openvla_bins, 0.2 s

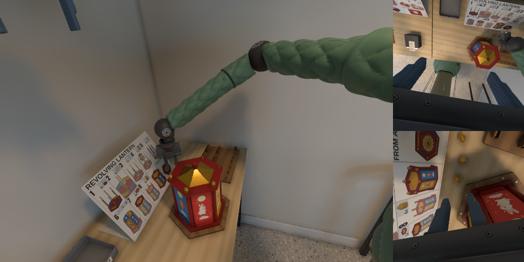R -118 170 869, 9 87 48, 99 -15 8, 31. L -268 -184 310, 9 87 48, 39 -48 79, 110. Base. Camera 710, -9 -87 -48

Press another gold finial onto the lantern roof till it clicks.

128 142 137 128 128 128 71 128 128 128 128 128 128 255 128 128 128
